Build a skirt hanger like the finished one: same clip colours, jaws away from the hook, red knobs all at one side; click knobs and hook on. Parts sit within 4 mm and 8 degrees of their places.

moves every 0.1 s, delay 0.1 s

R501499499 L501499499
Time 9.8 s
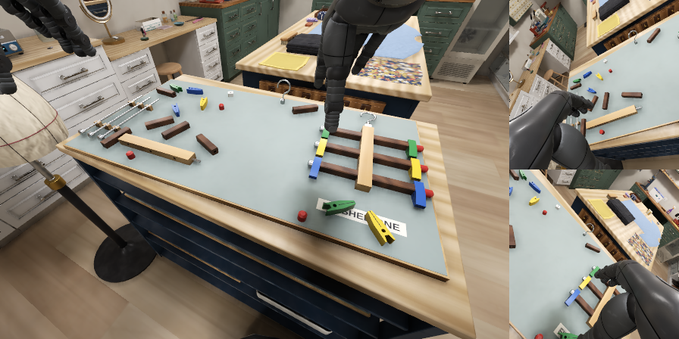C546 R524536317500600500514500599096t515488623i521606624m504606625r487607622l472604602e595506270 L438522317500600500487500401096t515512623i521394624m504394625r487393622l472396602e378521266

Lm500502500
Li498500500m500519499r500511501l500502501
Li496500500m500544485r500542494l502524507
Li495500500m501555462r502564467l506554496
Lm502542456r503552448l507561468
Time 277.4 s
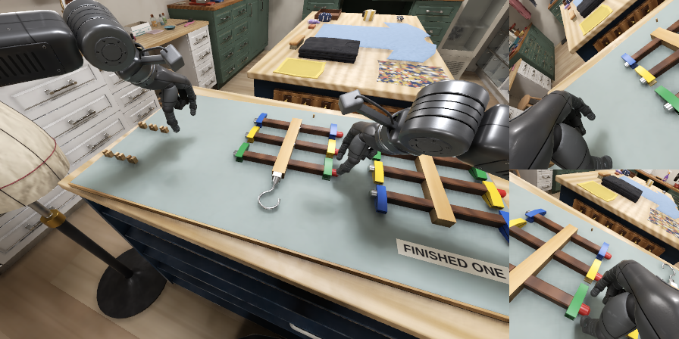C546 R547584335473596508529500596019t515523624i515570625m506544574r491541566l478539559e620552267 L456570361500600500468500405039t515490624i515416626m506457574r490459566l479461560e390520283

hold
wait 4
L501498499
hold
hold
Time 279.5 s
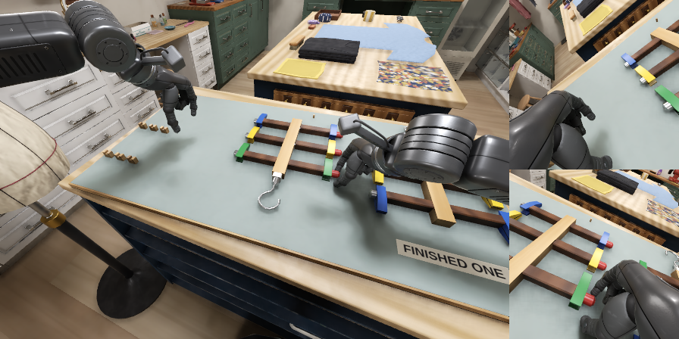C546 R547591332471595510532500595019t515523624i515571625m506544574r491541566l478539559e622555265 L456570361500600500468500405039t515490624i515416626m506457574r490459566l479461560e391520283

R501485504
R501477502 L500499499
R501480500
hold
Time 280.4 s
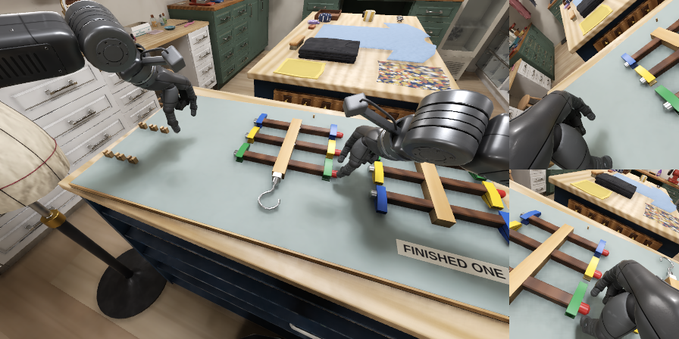C546 R547585334471595510532500595019t515523624i515571625m506544574r491541566l478539559e621553265 L456570361500600500468500405039t515490624i515416626m506457574r490459566l479461560e391520283

R517481505499493493500t500487500i500513500
R530478509498489490500
R542478513497485487500
R550479514498484486500e508488486
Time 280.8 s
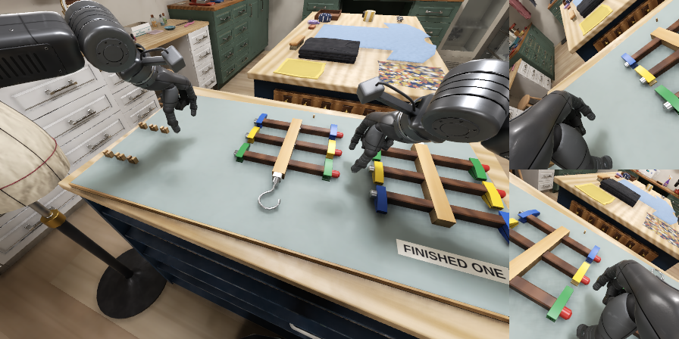C546 R555578336480598505522499598038t514510624i515584626m506544574r491541566l478539559e622550264 L456570361500600500468500405039t515490624i515416626m506457574r490459566l479461560e391520283

R549482514499485487500
R544485512499487489500
R534488509500490491500
R526490507500493493500 L500499499
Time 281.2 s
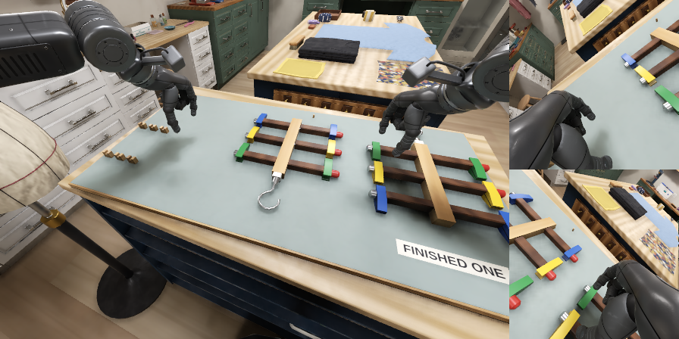C546 R574572342495600500502500600039t514510624i515584625m506544574r491541566l478539559e625546259 L456570361500600500468500405039t515490624i515416626m506457574r490459566l479461560e390520283

R516494504500496496500
R508496501500498498500
hold
hold
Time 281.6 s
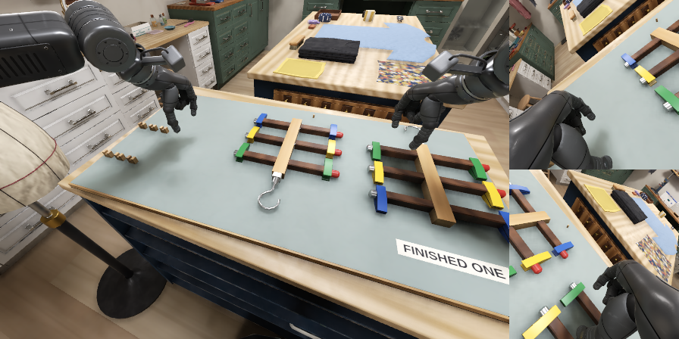C546 R580570343500600500497500600039t514510624i515584625m506544574r491541566l478539559e625546258 L456570361500600500468500405039t515490624i515416626m506457574r490459566l479461560e390520283

hold
hold
hold
hold
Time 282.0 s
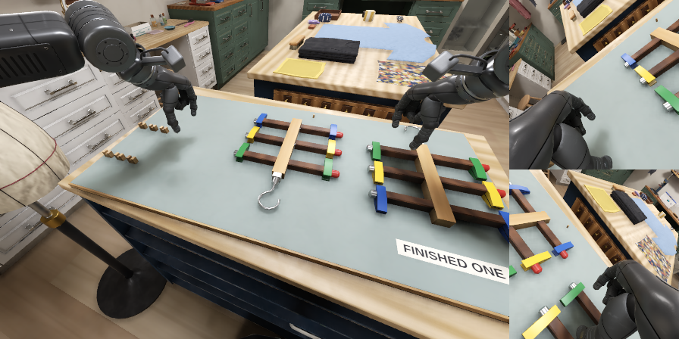C546 R580570343500600500497500600039t514509624i515584625m506544574r491541566l478539559e625546258 L456570361500600500468500405039t515490624i515416626m506457574r490459566l479461560e390520283

hold
hold
hold
hold
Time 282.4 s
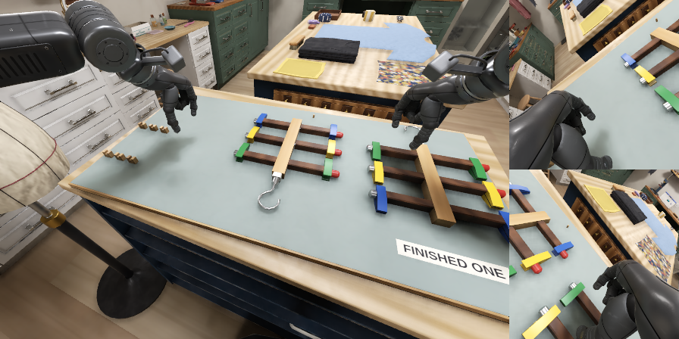C546 R580570343500600500497500600039t514509624i515584625m506544574r491541566l478539559e625546258 L456570361500600500468500405039t515490624i515416626m506457574r490459566l479461560e390520283

done
